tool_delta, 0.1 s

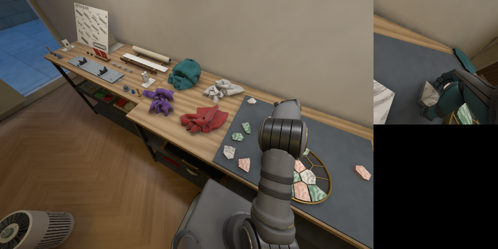R 521 603 379, 0 100 0, 100 0 -3, 54, tips 13 6 105, 18 73 105, 3 72 105. Base. Camera 635, 0 82 57, 100 0 0

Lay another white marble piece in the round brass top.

R500500504501500499488t500508500i500491500m500492500 B500500500
